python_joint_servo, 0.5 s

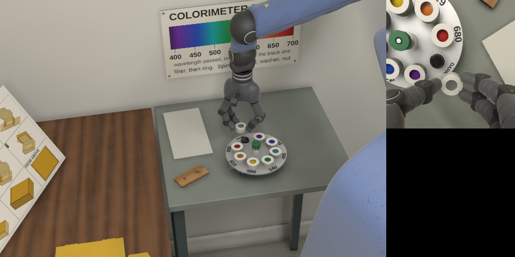R joints 109 24 -112 106 -72 12 134, 735 -55 84, 1 0 -100, 81 59 1, 27, tips 0 -26 176, 15 24 177, -15 23 178. Torso joints 651. Camera -438 681 1226, 69 -33 -64, -47 -88 -5
arm.servo_j([1.904, 0.426, -1.959, 1.851, -1.250, 0.204, 2.346])
arm.gripper.move(0.027)
arm.move_thumb(0.000, -0.026, 0.176)
arm.move_index(0.015, 0.024, 0.177)
arm.move_middle(-0.015, 0.023, 0.178)
torso.move(0.651)

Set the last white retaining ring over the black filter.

arm.servo_j([1.914, 0.427, -1.957, 1.942, -1.233, 0.198, 2.573])
arm.gripper.move(0.012)
arm.move_thumb(0.000, -0.017, 0.173)
arm.move_index(0.015, 0.018, 0.176)
arm.move_middle(-0.015, 0.017, 0.176)
torso.move(0.652)
